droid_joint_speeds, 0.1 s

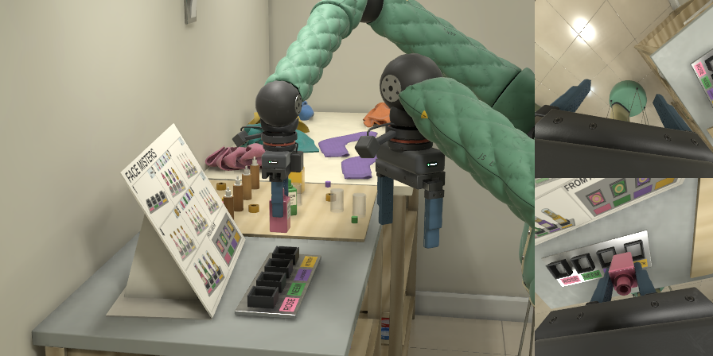R joints 125 15 -116 106 120 -68 81, 652 108 131, 0 -1 -100, -4 -100 1, 36. L joints 110 98 -76 134 113 -116 76, 395 518 236, 0 0 -100, 57 -82 0, 110. Torso joints 493. Camera 370 1767 642, 18 -95 -26, -98 -18 -1

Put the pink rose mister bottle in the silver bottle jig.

[-0.06, -0.40, 0.11, -0.28, 0.08, -0.01, 0.14, 1.00, -0.01, 0.01, -0.01, 0.01, -0.01, 0.01, 0.00, 0.00, 0.008]
